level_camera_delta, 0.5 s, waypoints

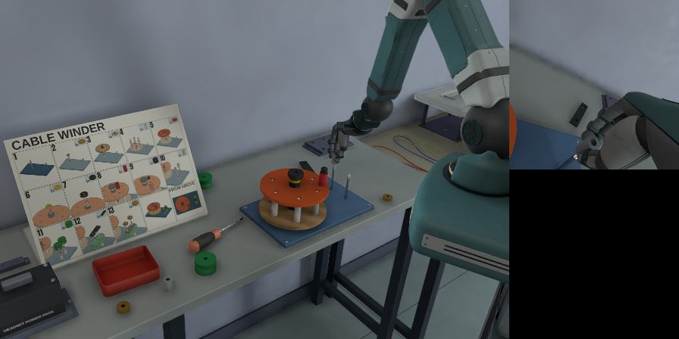R 259 660 1256, -12 99 0, -22 -3 98, 9, tips 15 34 124, 24 58 125, 6 58 125. Base. Camera 787, 2 49 87, 100 -3 0

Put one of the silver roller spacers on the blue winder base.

R500508500501498498491t500516494i498490496m500492496 B500500500
